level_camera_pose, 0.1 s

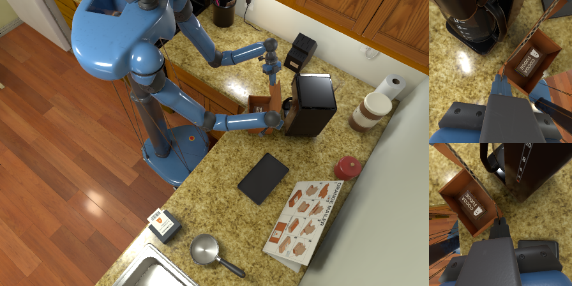R 345 1284 756, 26 87 41, 84 1 -55, 2. L 364 1284 1028, 20 88 -44, -90 -1 -43, 2. Base. Camera 1458, 2 90 44, 100 -2 0
R586821439526587541584501445002 L591821507520588456410499457002 B500500500

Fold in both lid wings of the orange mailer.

R586821439527588540581501442000 L591821507522588457412499453000
